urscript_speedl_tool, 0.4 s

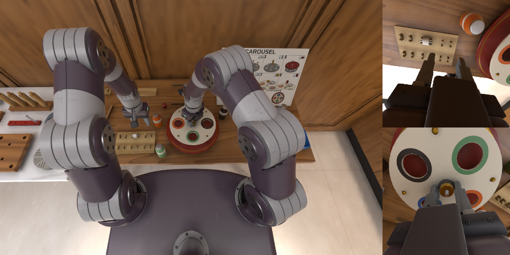R 8 732 420, 0 100 0, -69 0 -72, 33. L -222 701 398, 0 100 -1, 100 0 0, 45. Base. Head 0 62. Camera 844, 0 88 47, 100 0 0

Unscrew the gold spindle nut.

speedl(in_tool([-0.001, 0.001, 0.002, 0.00, 0.00, 0.13]), a=5) # right
rq_move(164) # right
speedl(in_tool([0.000, 0.000, 0.000, 0.00, 0.00, 0.00]), a=5) # left
rq_move(133) # left
set_base([0.000, 0.000, 0.000])
set_head([0.00, 0.00])
